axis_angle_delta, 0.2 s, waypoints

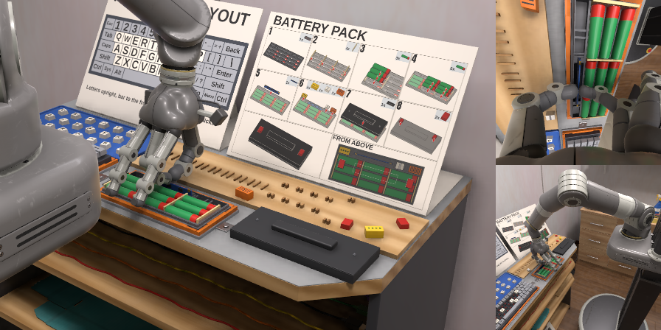R 550 160 30, -15 1 -99, -99 2 15, 0, tips 0 -13 158, 30 114 166, 0 11 160, -30 112 167. Base. Camera -289 -550 589, 76 49 -43, 55 -83 2

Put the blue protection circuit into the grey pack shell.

position: 0.3 -1.5 1.3; gripper: 1.8; thumb: 0.0 -0.9 0.1; index: 0.0 0.9 -0.8; middle: 0.0 0.9 0.0; ring: 0.0 1.2 -0.9
base: 0.0 0.0 0.0
